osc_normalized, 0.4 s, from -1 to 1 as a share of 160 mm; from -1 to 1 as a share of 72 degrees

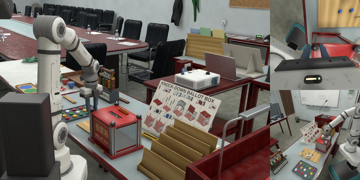R 399 -110 181, 0 0 -100, 71 -71 0, 33. Base. Camera -964 -350 755, 95 1 -32, 2 -100 2

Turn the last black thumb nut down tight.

[0.000, 0.000, 0.000, 0.001, 0.000, 0.247, 0.40, 0.000, 0.000, 0.000]
